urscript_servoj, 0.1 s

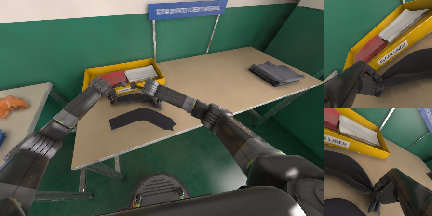R joints 62 11 -66 80 20 -93 79, 581 -43 38, 0 0 -100, 92 -40 0, 0, tips 15 37 125, 22 50 126, 4 50 126, -13 47 122, -28 49 110. L joints 57 31 -53 80 27 -73 51, 634 223 38, 3 1 -100, -98 -22 -4, 0, tips 15 -37 126, 21 -51 126, 7 -49 126, -13 -47 122, -28 -49 109. Torso joints 275. Base. Head -8 48. Camera 99 -10 560, 62 -9 -78, -14 -99 1
servoj([1.0857, 0.1867, -1.1465, 1.3899, 0.3428, -1.6307, 1.3728]) # right
rq_move(255) # right
set_thumb([0.015, 0.037, 0.125]) # right
set_index([0.022, 0.050, 0.126]) # right
set_middle([0.004, 0.050, 0.126]) # right
set_ring([-0.013, 0.047, 0.122]) # right
set_little([-0.028, 0.049, 0.110]) # right
servoj([1.0026, 0.5414, -0.9311, 1.3973, 0.4771, -1.2767, 0.8937]) # left
rq_move(255) # left
set_thumb([0.015, -0.037, 0.126]) # left
set_index([0.021, -0.051, 0.126]) # left
set_middle([0.007, -0.049, 0.126]) # left
set_ring([-0.013, -0.047, 0.122]) # left
set_little([-0.028, -0.049, 0.109]) # left
set_torso([0.275])
set_base([0.000, 0.000, 0.0000])
set_head([-0.1390, 0.8366])

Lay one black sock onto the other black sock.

servoj([1.1048, 0.1989, -1.1263, 1.4419, 0.3627, -1.6857, 1.3597]) # right
set_thumb([0.020, 0.072, 0.107]) # right
set_index([0.019, 0.030, 0.116]) # right
set_middle([0.005, 0.040, 0.121]) # right
set_little([-0.028, 0.050, 0.110]) # right
servoj([1.0227, 0.5512, -0.9173, 1.4447, 0.4965, -1.3409, 0.8949]) # left
set_thumb([0.020, -0.075, 0.107]) # left
set_index([0.019, -0.031, 0.116]) # left
set_middle([0.005, -0.038, 0.120]) # left
set_base([0.000, 0.000, -0.0001])
